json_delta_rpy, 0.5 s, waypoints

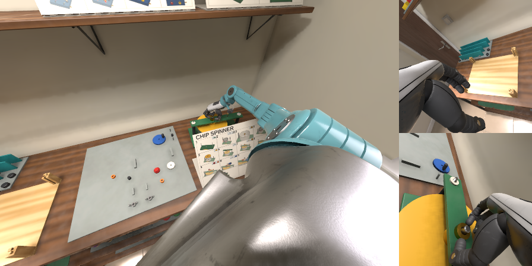R 429 -584 144, 0 0 -100, 94 34 -1, 18, tips 17 24 106, 17 69 108, 6 44 70. L 412 401 463, 0 0 -100, -97 -26 0, 60, tips 15 -9 125, 23 -84 126, 7 -85 126. Base. Head -49 48. Camera 74 -59 704, 45 -51 -74, -75 -66 0

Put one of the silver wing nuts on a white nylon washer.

{"right": {"position": {"x": -0.1, "y": 0.0, "z": 15.7}, "rotation": {"roll": 0.2, "pitch": -0.3, "yaw": -0.1}, "grip": 0.19, "thumb": {"thumb_x": -0.1, "thumb_y": 0.1, "thumb_z": 0.2}, "index": {"index_x": 0.0, "index_y": -0.1, "index_z": -0.5}, "middle": {"middle_x": 0.0, "middle_y": 0.2, "middle_z": 3.1}}, "left": {"position": {"x": -0.1, "y": 0.1, "z": -0.5}, "thumb": {"thumb_x": 0.1, "thumb_y": -0.1, "thumb_z": 0.0}, "index": {"index_x": 0.0, "index_y": 0.3, "index_z": -0.1}, "middle": {"middle_x": 0.1, "middle_y": -0.3, "middle_z": 0.0}}, "base": {"forward": 0.0, "left": 0.4, "turn_left": 0.0}}
